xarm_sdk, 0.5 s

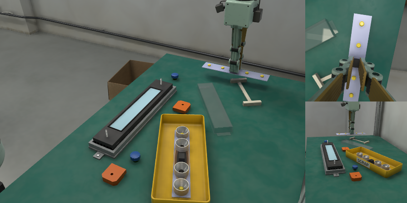R 704 -702 79, 2 -1 -100, 100 -2 2, 15. Camera -242 -914 578, 70 42 -57, 49 -87 -4
arm.set_servo_cartesian([703.7, -701.6, 78.6, 179.0, 0.6, 89.0])
arm.set_gripper_position(72)

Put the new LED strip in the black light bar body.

arm.set_servo_cartesian([609.4, -642.0, 115.5, 179.6, 0.1, 62.5])
arm.set_gripper_position(46)
